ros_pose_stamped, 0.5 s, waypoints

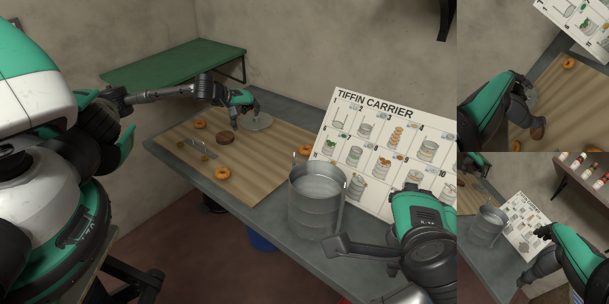R 651 38 278, 8 38 -92, 20 90 39, 96, tips 15 -12 123, 21 106 124, 4 106 125, -13 107 122, -28 104 102. L 348 535 181, 0 29 -96, -72 -67 -20, 47, tips 15 -4 124, 15 -89 125, 7 -43 74, -10 -40 66, -21 -39 60. Base. Camera 483 -313 706, -19 78 -60, 98 16 -10
right_pose: {position: {x: 0.6508, y: 0.0379, z: 0.2778}, orientation: {x: 0.105, y: 0.975, z: 0.196, w: 0.021}}
right_gripper: {position: 0.0960}
right_thumb: {thumb_x: 0.0150, thumb_y: -0.0121, thumb_z: 0.1230}
right_index: {index_x: 0.0211, index_y: 0.1057, index_z: 0.1242}
right_middle: {middle_x: 0.0040, middle_y: 0.1063, middle_z: 0.1253}
right_ring: {ring_x: -0.0125, ring_y: 0.1067, ring_z: 0.1216}
right_little: {little_x: -0.0281, little_y: 0.1044, little_z: 0.1022}
left_pose: {position: {x: 0.3484, y: 0.5347, z: 0.1810}, orientation: {x: -0.911, y: 0.386, z: 0.058, w: 0.135}}
left_gripper: {position: 0.0469}
left_thumb: {thumb_x: 0.0152, thumb_y: -0.0043, thumb_z: 0.1244}
left_index: {index_x: 0.0151, index_y: -0.0891, index_z: 0.1255}
left_middle: {middle_x: 0.0065, middle_y: -0.0433, middle_z: 0.0744}
left_ring: {ring_x: -0.0098, ring_y: -0.0402, ring_z: 0.0665}
left_little: {little_x: -0.0211, little_y: -0.0393, little_z: 0.0598}
base: {forward: 0.0000, left: 0.0000, turn_left: 0.000}

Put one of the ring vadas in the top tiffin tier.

right_pose: {position: {x: 0.6510, y: 0.0377, z: 0.2777}, orientation: {x: 0.105, y: 0.975, z: 0.196, w: 0.021}}
right_thumb: {thumb_x: 0.0149, thumb_y: -0.0120, thumb_z: 0.1231}
right_index: {index_x: 0.0211, index_y: 0.1056, index_z: 0.1243}
right_ring: {ring_x: -0.0126, ring_y: 0.1067, ring_z: 0.1216}
left_pose: {position: {x: 0.2117, y: 0.6650, z: 0.1238}, orientation: {x: -0.913, y: 0.370, z: 0.141, w: 0.104}}
left_gripper: {position: 0.0476}
left_thumb: {thumb_x: 0.0151, thumb_y: -0.0037, thumb_z: 0.1249}
left_index: {index_x: 0.0150, index_y: -0.0889, index_z: 0.1255}
left_middle: {middle_x: 0.0065, middle_y: -0.0433, middle_z: 0.0745}
left_ring: {ring_x: -0.0098, ring_y: -0.0399, ring_z: 0.0664}
left_little: {little_x: -0.0214, little_y: -0.0394, little_z: 0.0594}
